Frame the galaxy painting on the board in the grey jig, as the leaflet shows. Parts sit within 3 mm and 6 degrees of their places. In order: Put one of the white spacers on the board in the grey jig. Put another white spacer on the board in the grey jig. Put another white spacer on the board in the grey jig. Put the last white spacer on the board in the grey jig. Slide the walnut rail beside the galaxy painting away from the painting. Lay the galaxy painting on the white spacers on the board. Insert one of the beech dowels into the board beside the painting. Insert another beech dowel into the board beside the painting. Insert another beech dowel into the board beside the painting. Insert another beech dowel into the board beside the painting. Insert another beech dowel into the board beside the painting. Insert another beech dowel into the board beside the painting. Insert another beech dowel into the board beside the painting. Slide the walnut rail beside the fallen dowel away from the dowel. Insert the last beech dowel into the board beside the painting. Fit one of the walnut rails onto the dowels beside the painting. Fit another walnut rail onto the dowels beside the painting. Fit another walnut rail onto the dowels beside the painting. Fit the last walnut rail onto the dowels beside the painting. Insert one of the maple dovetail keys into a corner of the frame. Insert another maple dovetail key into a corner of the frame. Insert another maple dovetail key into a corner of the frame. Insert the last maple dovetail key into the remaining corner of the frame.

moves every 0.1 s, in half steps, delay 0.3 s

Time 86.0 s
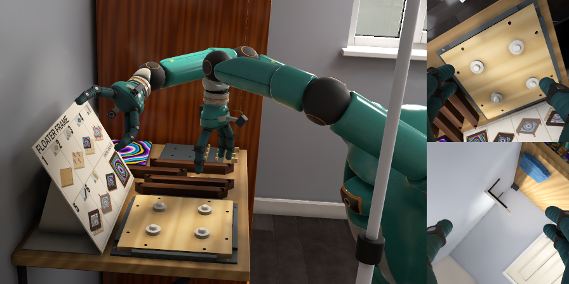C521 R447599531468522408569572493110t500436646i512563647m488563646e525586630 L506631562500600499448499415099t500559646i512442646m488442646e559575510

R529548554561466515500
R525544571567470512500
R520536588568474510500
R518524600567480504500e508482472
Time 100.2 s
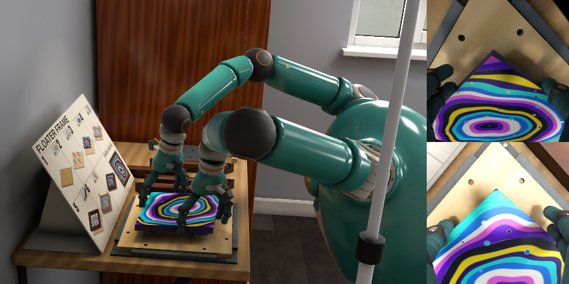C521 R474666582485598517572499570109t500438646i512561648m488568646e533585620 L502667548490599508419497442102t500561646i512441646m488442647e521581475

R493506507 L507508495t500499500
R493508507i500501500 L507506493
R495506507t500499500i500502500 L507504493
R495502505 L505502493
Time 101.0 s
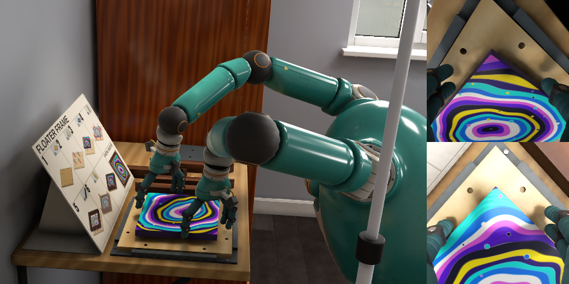C521 R472668584485598516571499570110t500436646i512562648m488565646e533587621 L505669546490599509418497442103t500561645i512441646m488441647e522582473

Ri500501500
hold
hold
R500492500 L500492500
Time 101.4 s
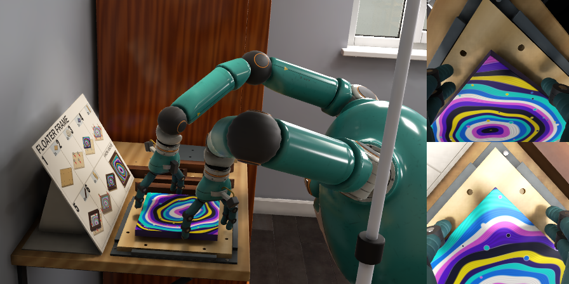C521 R472668585485598516571499570112t500435645i512564647m488565646e532587621 L505669545490599509418497442103t500561645i512441646m488441647e523582473

R500482500 L500482500
R500466498 L500468500
R500456500 L500458500500502498500
R500458500 L498456500495506495500
R500466500 L498462502490512489500
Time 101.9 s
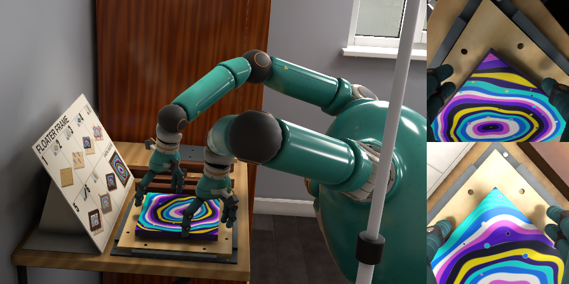C521 R472666585485598516571499570112t500435645i512564647m488565646e533586622 L505667545490599509418497442103t500561645i512441646m488441647e523581472

R500470500 L498466502488514488500
R498472500 L498468502488514490500
R500482500 L500480500491508493500
hold
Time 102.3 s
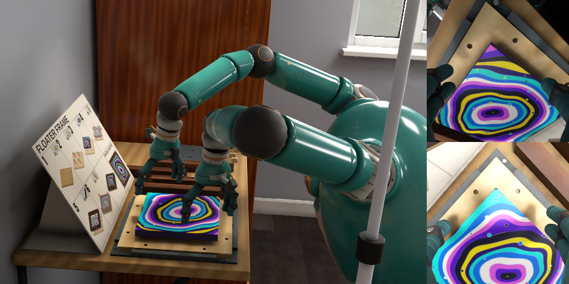C521 R472659584485598516571499570112t500435645i512564647m488565646e534582622 L505659545493600507417498445103t500561645i512441646m488441647e524579473

hold
L500500500
hold
R502498502
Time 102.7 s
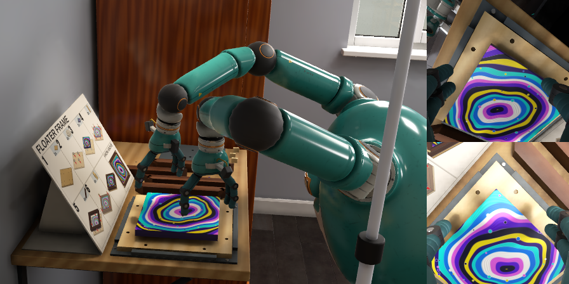C521 R472654585485598516571499570112t500435645i512564647m488565646e535581622 L505654545500600500412500452103t500561645i512441646m488441647e523577476

R511496504497500496500
R519490507495500493500
R530484511492500489500
R541476514490498487500
R553466516490498485500e511478557
R562458521487496484500e513480569
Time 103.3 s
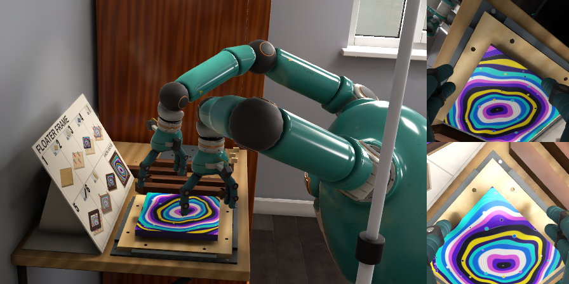C521 R474653585488598514571499570112t500435645i512564647m488565646e535580624 L505654545500600500413500451103t500561645i512441646m488441647e523577476

R571450525485494482500e518480578
R579440528485492482500e527478583
R588432533485488484500e534478588
R593428538486486486500e540482591
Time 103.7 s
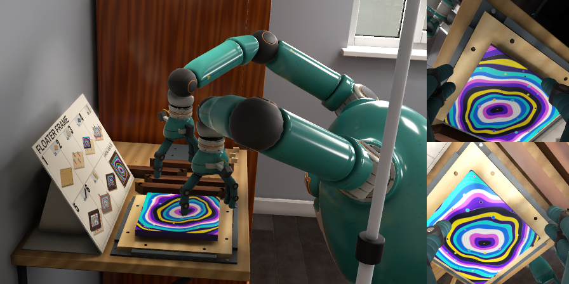C521 R485646589498600506570497572112t500435645i512564647m488565646e538575636 L505654545500600500413500451103t500561645i512441646m488441647e523577476

R598426545488484490500e549486594
R601428553491484493500e555490593
R604434559493484495500e561494590
R605442561496482499500e566498585
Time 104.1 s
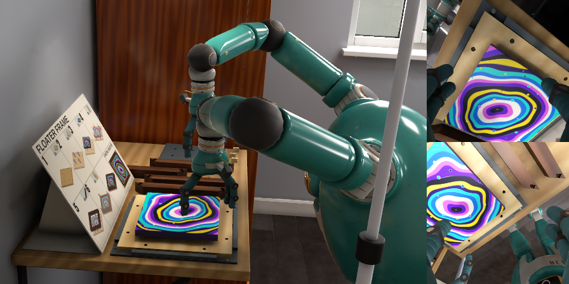C521 R504632595508600495563498578112t500435645i512564647m488565646e545570656 L505654545500600500413500451103t500561645i512441646m488441647e523577476

R601452563498482502500e569504578
R595462564501486506500e570508570 Le502496502
R589472563505488507500e568510562
R580482558507488507500e563510551
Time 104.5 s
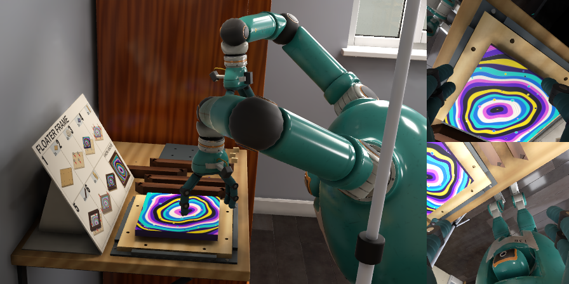C521 R526618607511599491553502585112t500435645i512564647m488565646e558568675 L505654545500600500413500451103t500561645i512441646m488441647e523577476

R569490552507490507500e555512542
R557496544507494507500e548512535
R546500535507496505500
R534502525507498503500
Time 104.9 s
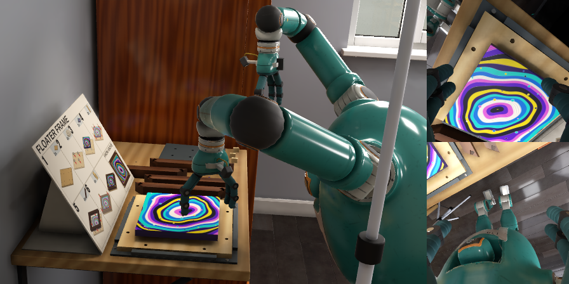C521 R545612621505600494544503590112t500435645i512564647m488565646e573570689 L505654545500600500413500451103t500561645i512441646m488441647e524576476

R521500515504498501500
R509500507 L500500500
hold
R500500500500500500500
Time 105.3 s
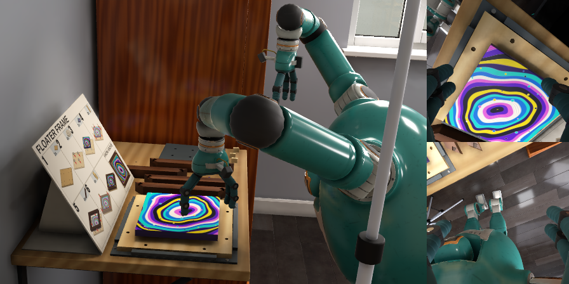C521 R556612629500600499541501591112t500435645i512564647m488565646e582572695 L505654545500600500413500451103t500561645i512441646m488441647e524576476

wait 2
B500499500
B500496500
B501491500
B501485500
